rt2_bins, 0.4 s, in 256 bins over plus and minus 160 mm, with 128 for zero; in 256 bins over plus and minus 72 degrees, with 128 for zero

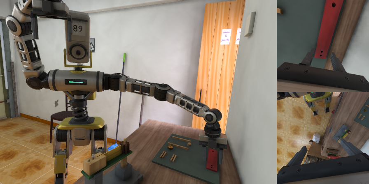R 340 -25 1410, 0 0 -100, 0 100 0, 110. L 430 670 904, 7 10 -99, 60 79 12, 53. Base. Camera 989 213 1311, -97 16 -17, 16 99 5

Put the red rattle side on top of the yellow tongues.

0 128 128 128 128 128 128 0 128 128 115 128 128 128 133 128 128 128
